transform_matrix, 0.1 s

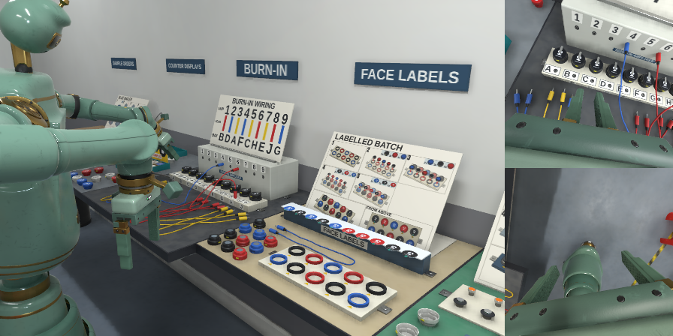R 284 -369 157, -1 0 -100, -54 -84 0, 110. L 494 419 135, 56 24 -79, 40 -92 0, 21. Base. Camera 227 -1131 528, 34 90 -28, 93 -36 -1
right matrix: 0.844 -0.537 -0.009 0.284 -0.537 -0.844 0.005 -0.369 -0.010 0.001 -1.000 0.157; gripper: 0.110
left matrix: 0.724 0.399 0.562 0.494 0.319 -0.917 0.241 0.419 0.611 0.005 -0.791 0.135; gripper: 0.021
base: 0.000 0.000 0.000

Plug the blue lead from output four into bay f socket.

right matrix: 0.844 -0.536 -0.006 0.284 -0.536 -0.844 0.005 -0.369 -0.008 -0.001 -1.000 0.157
left matrix: 0.741 0.412 0.530 0.452 0.336 -0.911 0.239 0.428 0.581 0.001 -0.814 0.134
